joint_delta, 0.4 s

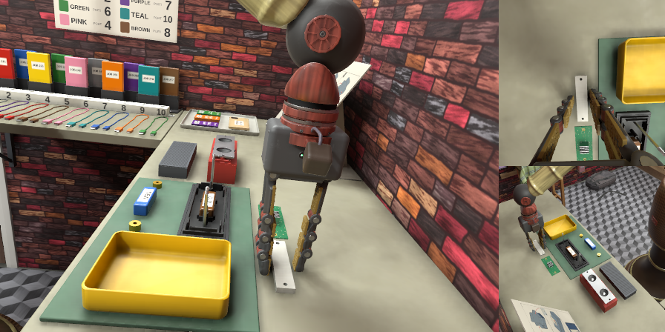R joints -5 63 14 46 0 57 -107, 829 64 21, -1 0 -100, -93 -36 1, 35. Torso joints 251. Camera 884 -328 286, -27 90 -35, 94 33 12

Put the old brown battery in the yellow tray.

R500487501508500504500499
